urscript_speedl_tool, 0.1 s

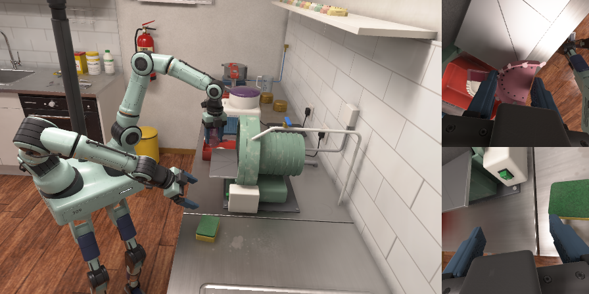R -66 648 819, 65 67 35, 11 38 -92, 94. L -3 579 1108, 0 100 -1, -93 0 -36, 50. Camera 751, 2 49 87, 100 -5 0

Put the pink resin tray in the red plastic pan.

speedl(in_tool([0.000, 0.000, 0.000, 0.00, 0.00, 0.00]), a=5) # right
rq_move(0) # right
speedl(in_tool([-0.178, -0.114, 0.056, 0.00, 0.00, 0.00]), a=5) # left
rq_move(129) # left
